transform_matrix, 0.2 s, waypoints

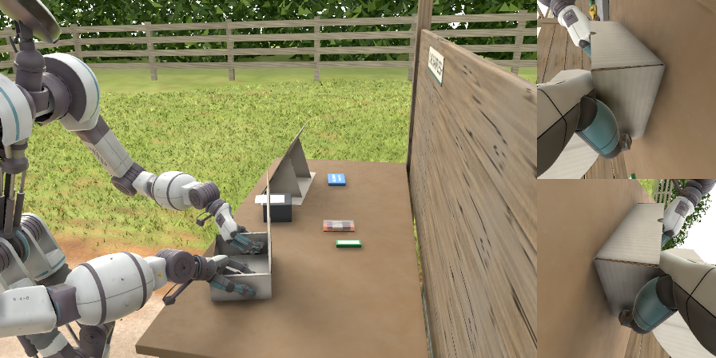R 670 -99 38, 83 6 -55, -7 100 -1, 17, tips 18 39 152, 30 77 153, 6 77 154. L 656 145 39, 82 12 -55, -15 99 -1, 17, tips 13 -37 151, 30 -74 151, 6 -75 153. Base. Camera 865 -1165 758, -11 93 -34, 99 11 -3
right matrix: -0.551 -0.072 0.831 0.670 -0.046 0.997 0.056 -0.099 -0.833 -0.007 -0.553 0.038; gripper: 0.017; thumb: 0.018 0.039 0.152; index: 0.030 0.077 0.153; middle: 0.006 0.077 0.154
left matrix: -0.545 -0.148 0.825 0.656 -0.090 0.989 0.118 0.145 -0.833 -0.010 -0.553 0.039; gripper: 0.017; thumb: 0.013 -0.037 0.151; index: 0.030 -0.074 0.151; middle: 0.006 -0.075 0.153
base: 0.000 0.000 0.000

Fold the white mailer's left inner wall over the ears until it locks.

right matrix: -0.521 -0.081 0.850 0.672 -0.045 0.997 0.068 -0.100 -0.852 -0.003 -0.523 0.051; gripper: 0.041; thumb: 0.021 0.026 0.152; index: 0.030 0.092 0.154; middle: 0.006 0.089 0.154
left matrix: -0.516 -0.148 0.844 0.659 -0.084 0.989 0.122 0.145 -0.853 -0.008 -0.522 0.054; gripper: 0.045; thumb: 0.022 -0.024 0.153; index: 0.030 -0.093 0.154; middle: 0.006 -0.091 0.154
